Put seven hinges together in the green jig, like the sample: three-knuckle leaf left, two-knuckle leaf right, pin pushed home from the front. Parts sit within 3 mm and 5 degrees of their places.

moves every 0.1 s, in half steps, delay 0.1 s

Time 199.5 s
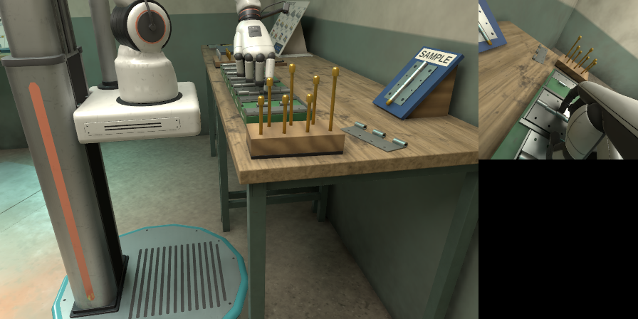C525 R517561494503599511510510401029t522532658i524600658m509564589r486561580l469559572e444425471

R498494498t500500501i500500501
R498492498t498499502i500501503
R498492496t497497505i499502505
Rt498496506i499503506
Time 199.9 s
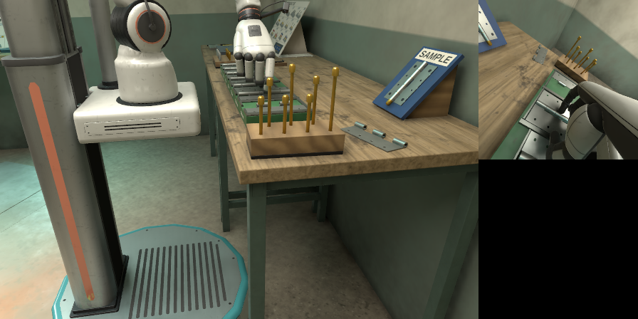C525 R517560494503599511510510401029t522532658i524601659m509564589r486561580l469559572e443425471

R498496498t498498505i499503506
R498494498t498498504i500502505
R498492498t500499502i500503504
R498484496
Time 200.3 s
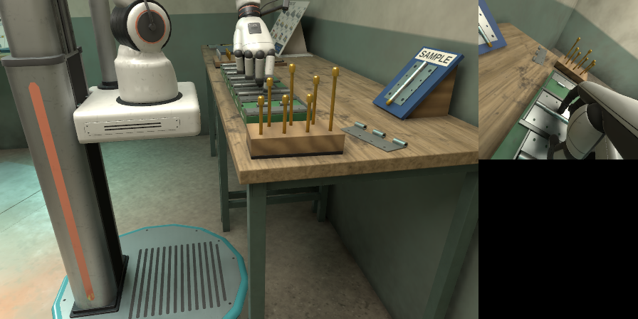C525 R517559494503599510510510401034t519528665i523603666m509564589r486561580l469559572e442425470

R500474496t502499501m500499502r500499501l500499501
R500468498t501499500i499501499m500499508r500497504l500499502
R500468498t501499500m500499508r500499504l500497508
R498476498i499501499m500500509r500498509l501497506
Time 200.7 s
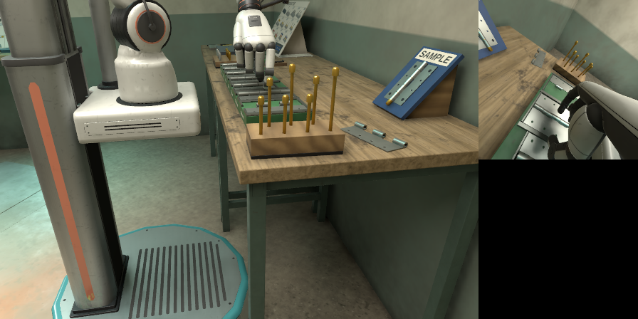C525 R517553494503599511510510401036t521527666i523606668m509563594r486559582l469558574e437425467

R498484496i499501500m500499508l502497505
R498492498m500499507r500500505l502499504
Rr500500503l501500502
Rm500500502r500500503l500500502
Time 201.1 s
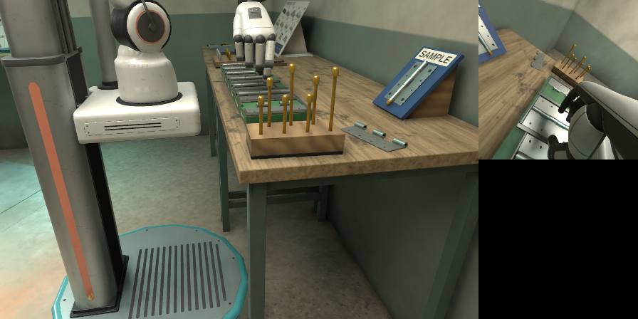C525 R517550494503599511510510401037t521526666i521607667m509562603r486558590l470555581e436425466

Rl500500502
R500500494500502500500t501502495i501498495r500499502l500501502
R511494483500508500500t500503498i500498499
R526490468500516500500t501509498i501491498m500500497r500500498l500501498
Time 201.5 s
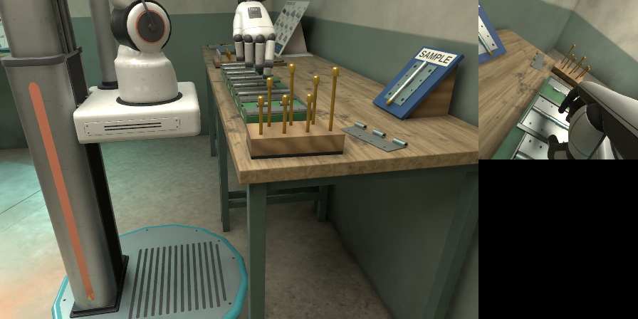C525 R517549493503599510509510401034t521528664i522605665m509562605r486557593l470555584e437425466

R541494452500526502500t501502498i500499500m499500500r499500500l501500500
R554500437498536502500t501506498i501494497m500500498r500500498l501500499
R564504428496542502500t501510497i502490496m500500496r500500496l501501497
R568508424496544500500t500497498i500502497m500500501r500500501l500500501
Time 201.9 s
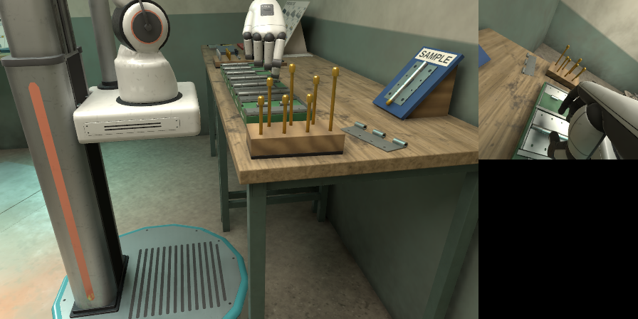C525 R526548484503599510491510401028t522533662i522601664m508562604r486557593l470556583e442425470

R570512420496546500500t500497500i500503500m500500502r500500502l500500502
R568514422496546500500t500500498i500500499m500500499r500501499l500500499
R570514422496546500500t500496499i500504499m500500502r500500501l500500501
R572516422496546500500m500500502
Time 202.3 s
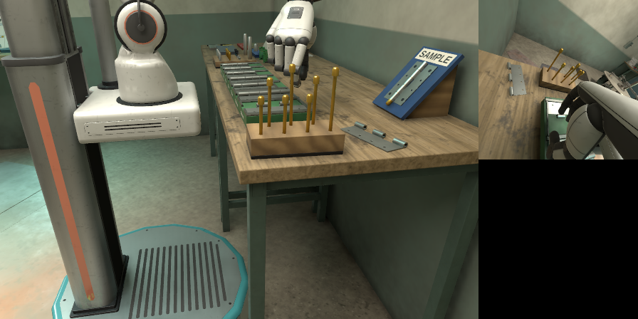C525 R541550468504600507458509410025t522534660i523599662m509562603r486557592l470556583e461427473

R568516424496544500500i499506500
R570518422496546500500
R570520422496544500500
R568524424496542500500
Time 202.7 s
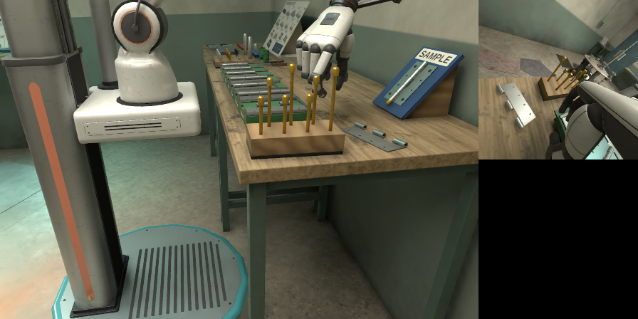C525 R557553451504600504429506429032t522530659i522604660m509562605r486557593l469556584e482436470

R560526432496538500500
R551526443498532498500
R536526458498524498500
R520526473498514498500
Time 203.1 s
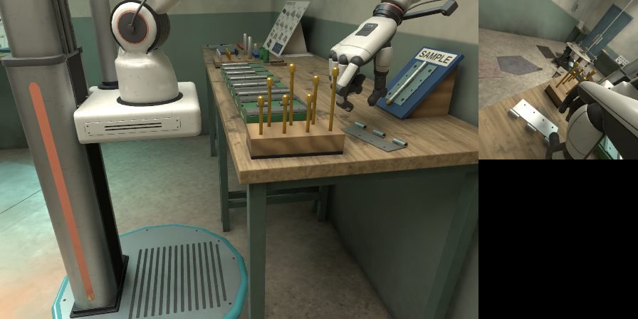C525 R570558436503600501412503453032t523530659i522604661m509562605r486557593l469556584e500449463

R509518489
R502506496
hold
R498500498500500498500
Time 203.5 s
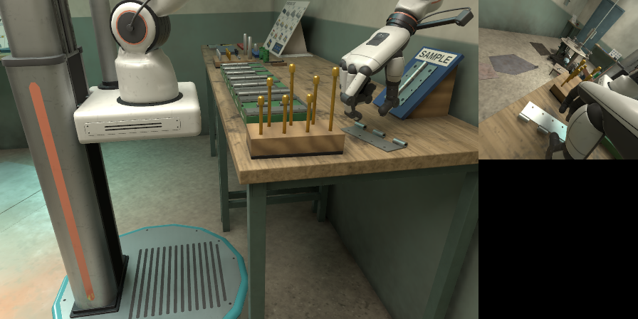C525 R574561433503600499409503459032t523530659i522604661m509562605r486557593l469556584e505453461

hold
hold
hold
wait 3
R501512484
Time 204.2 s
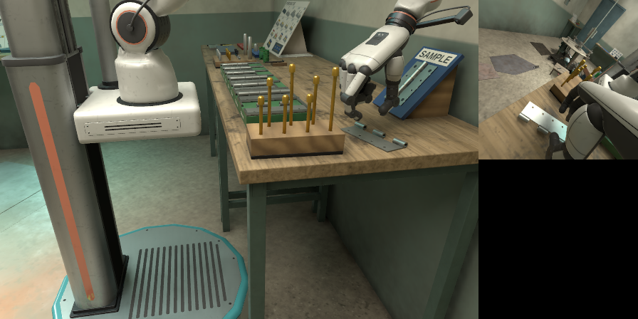C525 R574561433504600499409503459032t523529659i522604661m509562605r486557593l469556584e504453461

R502524472502500500500
R503540474
R499544486
R498542494
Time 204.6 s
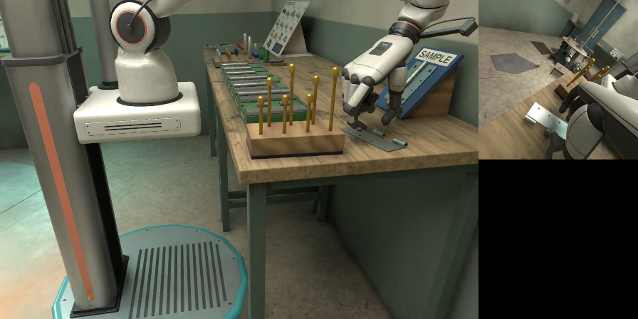C525 R575567429504600500409503459032t523529659i522604661m509562605r486557593l469556584e506456459

R498534498
R498520498
hold
hold
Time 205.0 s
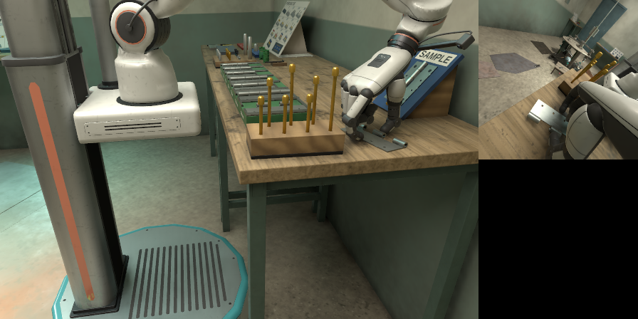C525 R574572429504600499409503459032t522529659i522604659m509562605r486557593l469556584e508458458

R498510498i500500502
Rt500501498i501497497
R498512498t500501499i501495497
R498510498502500498500t500501499i501495497
Ri500500501
Rt501508499i501494499m500500498r500500498l501500499
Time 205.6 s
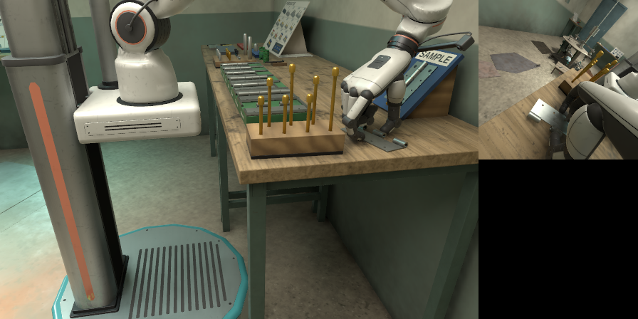C525 R575572429504600500409504459030t522530657i523601657m509562605r486557593l469556584e508458458

R498506498t501516496i502488496m500499495r500500496l501501496
Rt502521494i503483494r500500496
R498502498i503482494m500500495r500500496l501501496
R498498498i503482493m500500495r500500496l501501497
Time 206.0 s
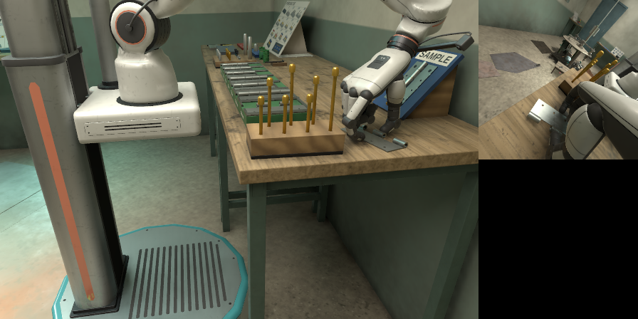C525 R575572429504600500409504459028t522531657i523601657m509561601r486557590l470556581e508458458

R498490498r500501496l501501497
R498480498m500500496r500501496l500501497
R500462498500492500500i503481492m500500496r500501496l500501497
R502444500500480500500
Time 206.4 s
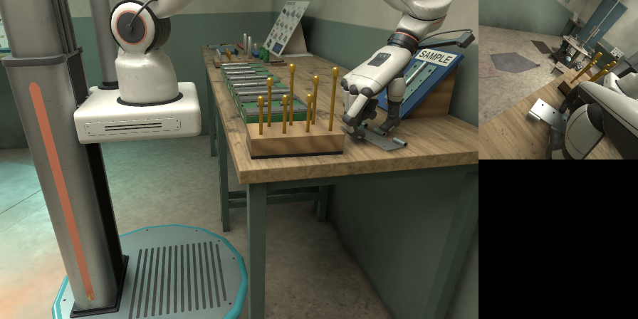C525 R575570429504600500409504459027t524533657i524601658m509561596r486558585l470558577e508457458

R506430504500460500500m501501496r499501496l500501497
R512424507498440502500
R515428509498428502500
R515436509498422502500m500502498r500502499l500500499
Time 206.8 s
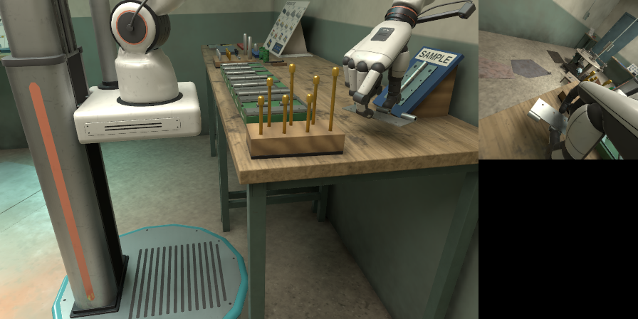C525 R576556430504600501424503435028t524533657i523601658m510562591r486559581l469559573e500449462

R511444509498420500500
R507452512498422500500
R501458514498424500500
R495464514498422498500
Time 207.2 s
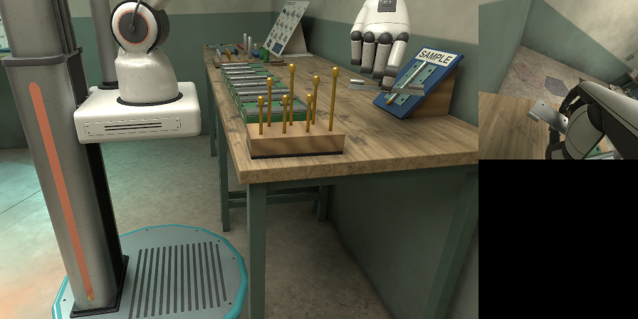C525 R579544432502600502473502404029t524533657i523601658m510564589r486560580l469559573e485438466

R489470517498422498500
R483476517498422498500
R479482517500422496500
R475486517500424496500
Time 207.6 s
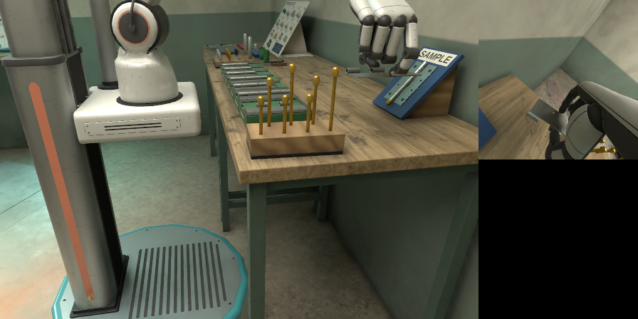C525 R577537436501600500532500405029t524533657i523601658m510564589r486560580l469559573e466429467

R473488518500430496500
R473492518502434498500t499517495r499501499
R475496513502444498500
R477498511502452498500
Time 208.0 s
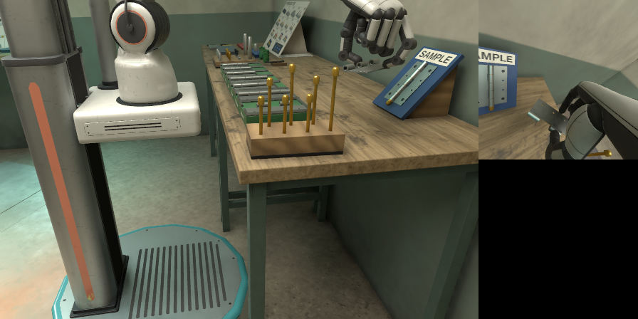C525 R572535441502600500576499436029t524533657i523601658m510564589r486561580l469559573e449425467

R478500509502460498500
R480500505504466498500
R482500503504468500500
R484500503502470500500
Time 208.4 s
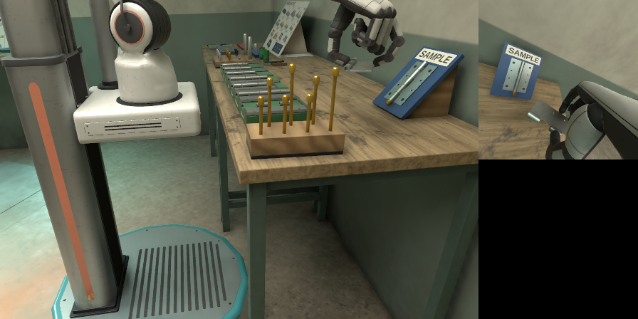C525 R568535444503600500593498463029t523533657i523601658m510564589r485561579l469559572e442425468

R484502503502472498500
R482502503504472498500
R482502505504472500500
R480504505504470500500
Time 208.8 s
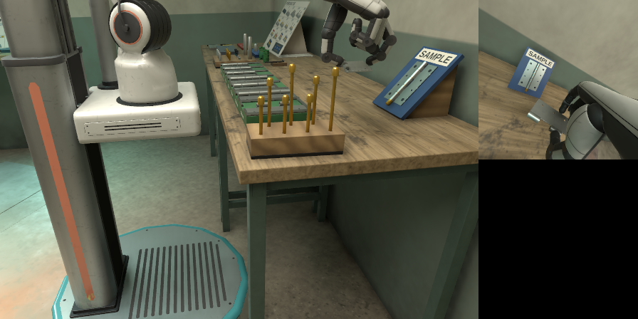C525 R565535446503600500599497485029t523533657i523601658m510564589r485561579l469559572e439425468

R478504505504468500500
R476506507502462500500
R473508510502456500500
R467510512504452500500
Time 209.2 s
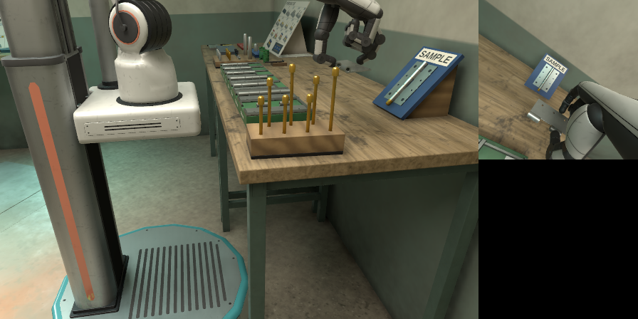C525 R561536448503600501599497510029t523533657i523601658m510564589r485561579l469559572e439425468

R461510514506446500500
R455512519504438500500
R447516521504430500500
R437522524504424502500
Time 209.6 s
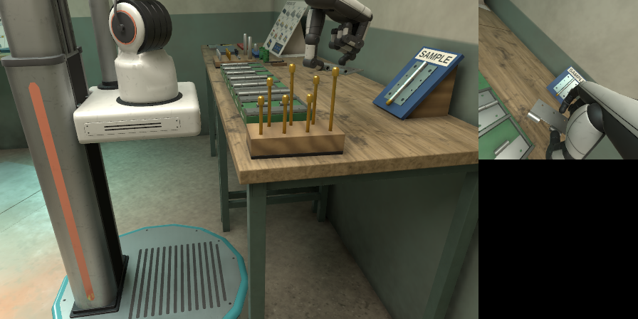C525 R553537452504600503587495549029t523533657i523601658m510564589r485561579l469559572e442425467

R433526524506422504500
R429528526506422504500
R423534526504420504500
R423538526504424506500
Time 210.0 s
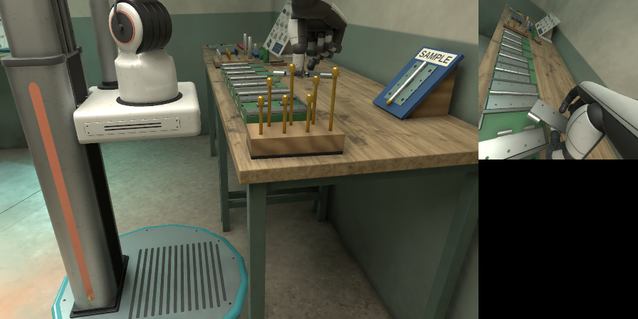C525 R539543458503600505545494589029t523533657i523601658m510564589r485561579l469559572e449425463

R429542524504432506500
R441546519504442506500
R459544512502462506500
R478536505502480506500
